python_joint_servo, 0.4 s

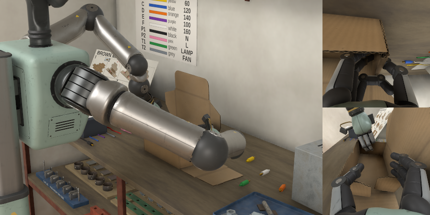R joints 54 56 -75 96 -20 39 129, 550 -84 944, 12 97 -19, 97 -8 22, 63, tips 0 -39 145, 23 42 146, 0 41 147, -23 45 146. L joints 111 19 -125 114 -63 -17 92, 548 115 901, 43 9 -90, -2 100 9, 5, tips 0 11 146, 23 -11 144, 0 -12 149, -23 25 86. Torso joints 713. Base. Camera -546 -1417 1591, 56 77 -30, 81 -59 -1
right.servo_j([0.938, 0.983, -1.310, 1.672, -0.343, 0.674, 2.258])
right.gripper.move(0.063)
right.move_thumb(0.000, -0.039, 0.145)
right.move_index(0.023, 0.042, 0.146)
right.move_middle(0.000, 0.041, 0.147)
right.move_ring(-0.023, 0.045, 0.146)
left.servo_j([1.946, 0.331, -2.183, 1.993, -1.093, -0.305, 1.604])
left.gripper.move(0.005)
left.move_thumb(0.000, 0.011, 0.146)
left.move_index(0.023, -0.011, 0.144)
left.move_middle(0.000, -0.012, 0.149)
left.move_ring(-0.023, 0.025, 0.086)
torso.move(0.713)
base.move(0.000, 0.000, 0.000)

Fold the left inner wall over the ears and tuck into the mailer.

right.servo_j([0.860, 1.011, -1.304, 1.768, -0.208, 0.504, 2.321])
right.gripper.move(0.066)
right.move_thumb(0.000, -0.043, 0.145)
right.move_middle(0.000, 0.042, 0.147)
right.move_ring(-0.023, 0.041, 0.146)
left.servo_j([1.925, 0.324, -2.195, 1.974, -1.081, -0.308, 1.587])
left.gripper.move(0.000)
left.move_thumb(0.000, 0.003, 0.143)
left.move_index(0.023, -0.004, 0.142)
left.move_middle(0.000, -0.005, 0.146)
left.move_ring(-0.023, 0.023, 0.093)
torso.move(0.712)
base.move(0.000, 0.000, 0.001)
